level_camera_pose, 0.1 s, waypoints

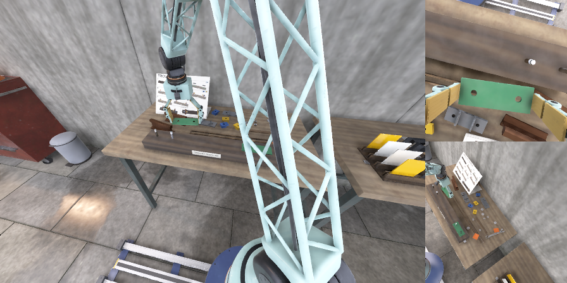R -158 464 707, 3 99 11, -100 2 8, 155. Base. Head -20 42. Camera 597, 0 66 75, 100 0 0
R460616427503599511400502508155 B500500500 E500500

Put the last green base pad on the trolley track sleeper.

R440615419500600502402500517146 E503500
